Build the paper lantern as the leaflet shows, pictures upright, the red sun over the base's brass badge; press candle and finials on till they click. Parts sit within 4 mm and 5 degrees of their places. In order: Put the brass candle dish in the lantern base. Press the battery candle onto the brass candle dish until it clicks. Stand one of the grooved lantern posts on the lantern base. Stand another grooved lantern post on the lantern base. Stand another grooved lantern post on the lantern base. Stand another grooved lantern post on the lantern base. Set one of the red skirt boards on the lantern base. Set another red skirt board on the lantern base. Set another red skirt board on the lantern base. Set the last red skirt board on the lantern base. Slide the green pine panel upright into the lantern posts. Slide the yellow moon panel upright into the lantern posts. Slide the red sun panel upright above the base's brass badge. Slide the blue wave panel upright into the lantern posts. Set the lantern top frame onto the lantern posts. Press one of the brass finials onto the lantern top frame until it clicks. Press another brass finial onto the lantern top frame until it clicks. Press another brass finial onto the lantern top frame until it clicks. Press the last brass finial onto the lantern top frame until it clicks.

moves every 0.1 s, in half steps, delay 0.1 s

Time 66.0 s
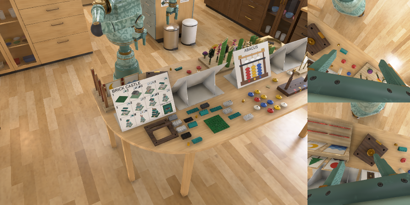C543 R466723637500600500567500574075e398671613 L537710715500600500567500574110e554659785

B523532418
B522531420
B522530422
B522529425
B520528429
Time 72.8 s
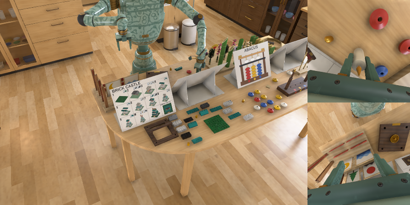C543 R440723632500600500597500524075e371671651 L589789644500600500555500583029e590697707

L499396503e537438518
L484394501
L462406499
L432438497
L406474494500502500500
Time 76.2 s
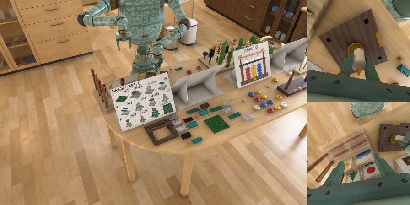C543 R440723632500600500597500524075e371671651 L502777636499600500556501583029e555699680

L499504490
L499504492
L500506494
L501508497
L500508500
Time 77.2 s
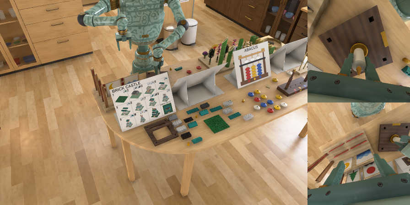C543 R440723632500600500597500524075e371671651 L502781634499600500556501583029e552701680

L500510500
L500510500
L501510502
L501508502
L500508500
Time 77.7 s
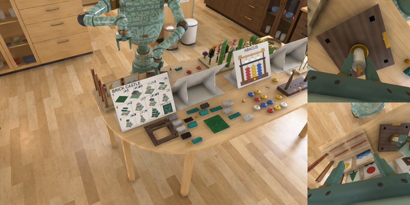C543 R440723632500600500597500524075e371671651 L502784634499600500556501583029e551702680

L500512500
L500516500
L500522500
L499500498
L500498500
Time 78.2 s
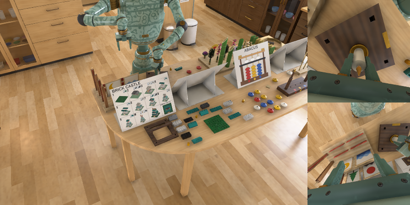C543 R440723633500600500597500524075e371671651 L502784634499600500556500583029e551703680

hold
hold
hold
hold
L500500500500500500521
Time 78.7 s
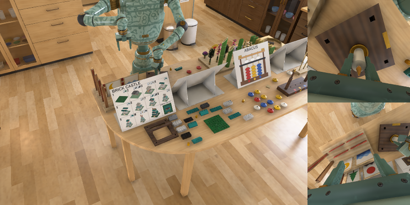C543 R440723632500600500597500524075e371671651 L502784634499600500556500583029e551703680

hold
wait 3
L501498502
hold
hold
hold
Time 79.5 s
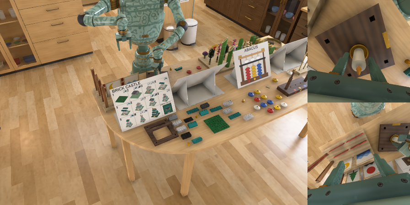C543 R440723632500600500597500524075e371671651 L502784634499600500556500583050e551703680

R476502491500516500470 L500478500
R449506478500532500500 L500452500
R427510469500546500500 L500424500
R415512464500554500500 L503408503500502500500
R413512463500556500500 L521404514500512500500
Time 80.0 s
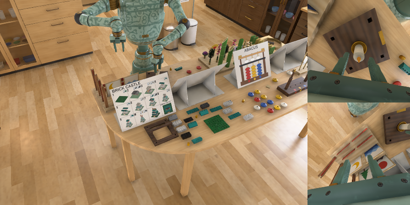C543 R426725626500600500600500492045e361671658 L503769634499600499556501583050e557695679

R413512463500558500500 L540408527502522499500
R412512461500560500500 L560416536502530499500
R412512461498558501500 L568424541502536499500
R413514463498556501500 L571428545502538499500
R410514461500558500500 L573428546502540499500
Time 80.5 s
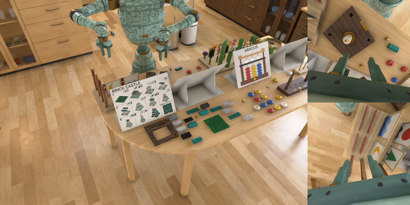C543 R402729616500600500581500441045e352670667 L518747643499600499577501564050e576682685

R415512462500556500500 L573428544502540499500
R420510465500552500500 L573428544502538499500
R437508472498542501500 L571428545502538499500
R454506481499528503500 L568432543504536499500
R478502490499514503500 L555446535502530499500
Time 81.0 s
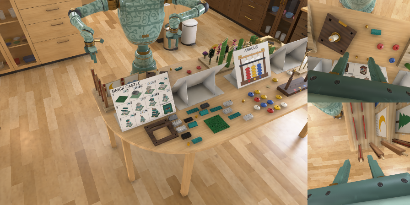C543 R383732607500600500549500413045e349671671 L537728655499600499594501533050e593670701

R495500497 L539462523502522499500
R500498500500500500500 L521478512
hold
hold
L500500500
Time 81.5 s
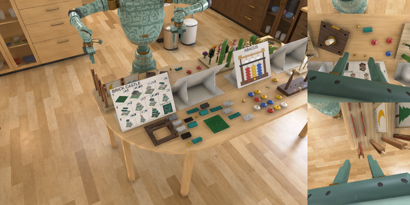C543 R382732607500600500548500412045e349671671 L542723658499600500597501524050e596668706

hold
hold
R501500502
R503500501
hold
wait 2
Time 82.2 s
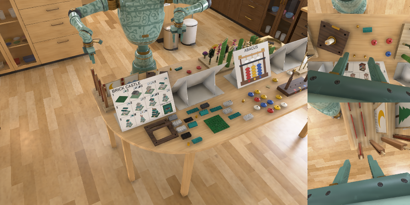C543 R383732607500600500548500412045e349671670 L542723658500600500597500524050e596668706

R489522493
R481544485
R481556485
R486556490
R492554496
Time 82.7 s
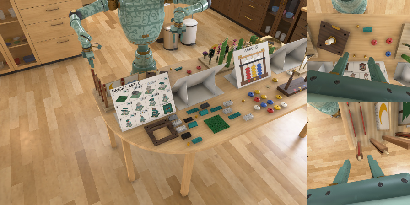C543 R379743604500600501548501412045e351674669 L542723658500600500597500524050e596668706

R496550499
R498550501
R500550500
R500544500
R501536502
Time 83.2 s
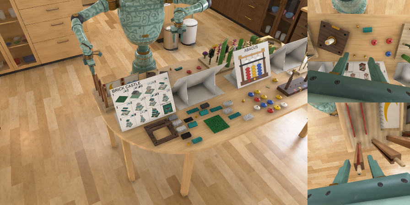C543 R378756604500600501548501412045e353679667 L542723658500600500597500524050e596668706

R501522502
hold
hold
R501498502497500499460
R500498500499500498460
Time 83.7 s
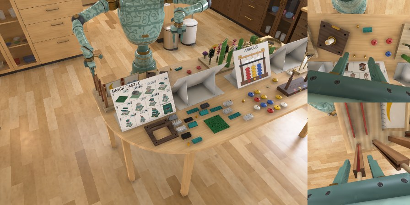C543 R378759604500600500548500412025e353680667 L542723658500600500597500524050e596668706

R500498500500500500476
hold
hold
hold
R501478502
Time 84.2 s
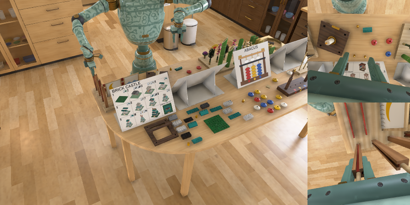C543 R379759604500600500548500412020e353680667 L542723658500600500597500524050e596668706

R501454502
R499432503
R499416503
R501402502502492499500
R500394500502484499500
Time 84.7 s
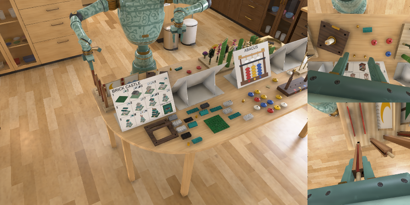C543 R379740604500600499550499413020e350674670 L542723658500600500597500524050e596668706

R503392501500480500500
R509394501500478500500
R529404505501476502500
R557418507503474501500
R583448509502476499500
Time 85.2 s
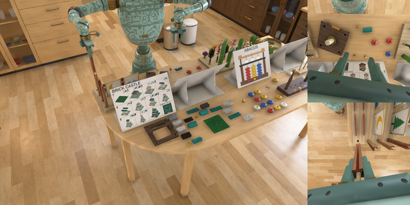C543 R385714605500600499567500426020e351667668 L542723658500600500597500524050e596668706

R600474510500478500500e531484465
R607492512500480500500
R607496512500480500500
R607498514500480500500
R605498515499480498500
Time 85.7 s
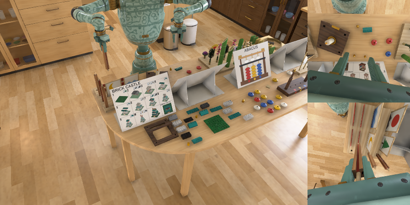C543 R413711608499600500580500440020e362664657 L542723658500600500597500524050e596668705

R607498514501480497500
R607500514502480499500
R605500513500482500500
R605498513499482498500
R605498513499482498500
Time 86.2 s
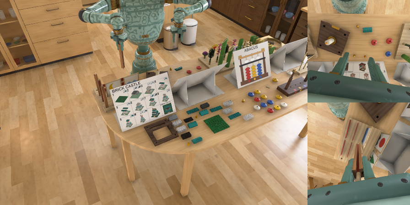C543 R441711611500600500589500455020e380663646 L542723658500600500597500524050e596668705

R605498515500480500500e581504472
R607498512498480501500
R605500513497482499500
R605504515499480498500
R603512513499478498500
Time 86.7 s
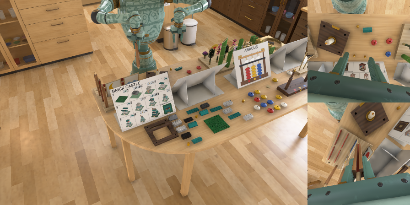C543 R470711614500600500596500472020e404663640 L542723658500600500597500524050e596667706

R590538511500476500500
R570566509500476500500
R539588504497478499500e537572505
R513600500497478499500
R500606500499480498500
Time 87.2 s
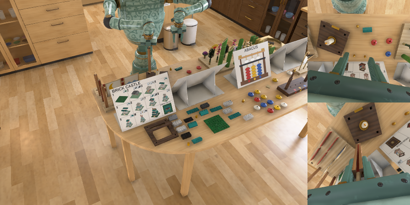C543 R486730615499600500600501494020e419676640 L542723658500600500597500524050e596668706

R497600499499480498500
R497580499499484498500
R498558501498490501500 L501500502
R496530501498496501500
hold
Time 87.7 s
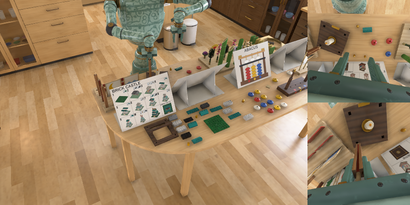C543 R486748615500600500600500506020e420688643 L542723658500600500597500524050e596668706

hold
hold
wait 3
R497498499
hold
hold
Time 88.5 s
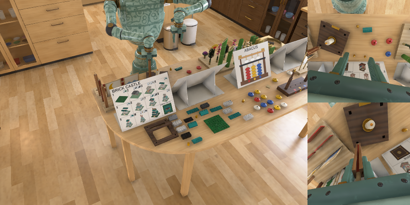C543 R486749615500600500600500506020e420688643 L542723658500600500597500524050e596668706

R501500502
hold
R499500503
R497504505498500501500
R495506506
R495506506
R495506506
R496506508
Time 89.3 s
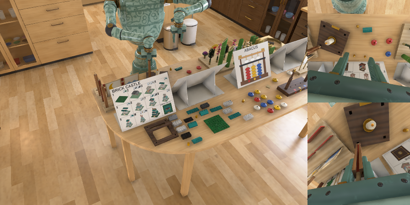C543 R485750616500600499600500506020e418689643 L542723658500600500597500524050e596668706

R497508505
R499510503
R499510503
R499510503
R500510500
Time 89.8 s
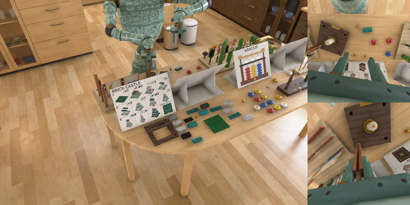C543 R485753617500600499600500506020e418691644 L542723658500600500597500524050e596668706

R500510500
R501510502
R501510502
R501510502
R501510502
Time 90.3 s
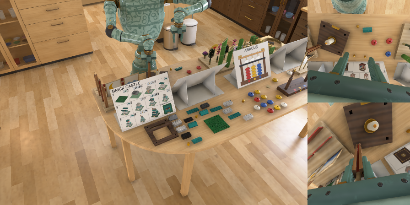C543 R484756617499600499600501506020e419692644 L542723658500600500597500524050e596668706

R501510502
R501510502
R500498500
hold
hold
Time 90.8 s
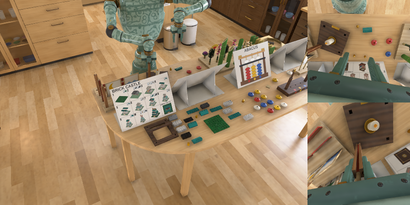C543 R484757617499600499600501506020e419693645 L542723658500600500597500524050e596668706

R501500502
hold
hold
R501500502500500500521
hold
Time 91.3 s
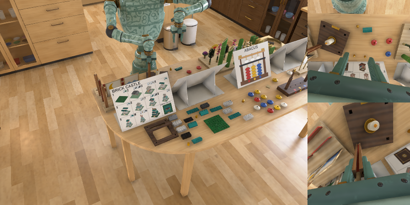C543 R485757617499600499600501506022e419693645 L542723658500600500597500524050e596668706

hold
R498498501
hold
hold
R500476500
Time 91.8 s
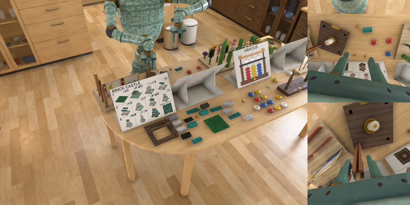C543 R485757617499600499600501506041e419693645 L542723658500600500597500524050e596668706

R500450500
R500424500
R496410499500502500505
R473414494500510500500
R445430486500518500500
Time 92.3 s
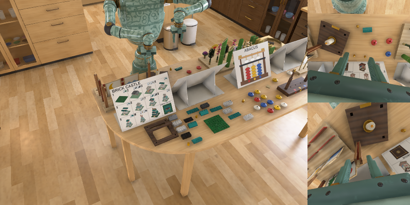C543 R484740617500600498600500504046e415682641 L542723658499600500597501524050e596668706

R419462477502528499500
R398486469502536499500
R391498467502538499500
R390498470503538501500
R392498469501538502500
